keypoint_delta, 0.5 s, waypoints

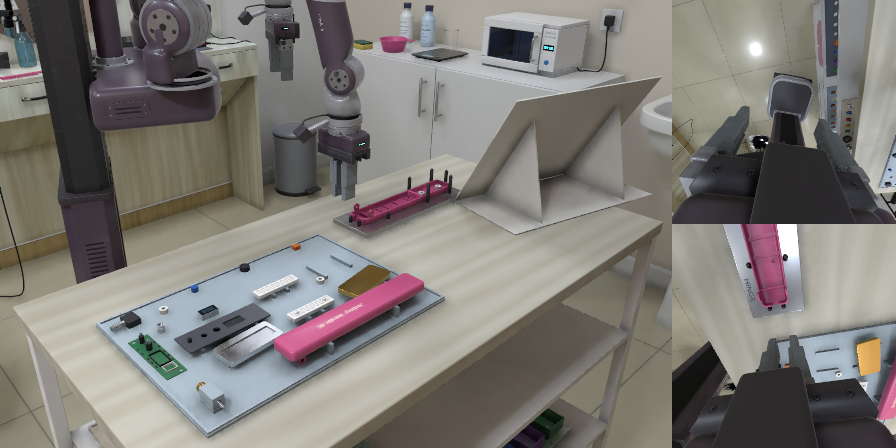R 14 474 1134, 0 100 1, 68 1 -74, 17. L -136 337 1569, 0 100 0, 34 0 -94, 94. Base. Camera 572, 0 43 90, 100 0 0

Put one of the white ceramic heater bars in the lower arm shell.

R426501398498500498498500498 L500500500500500500500500500 B500500500
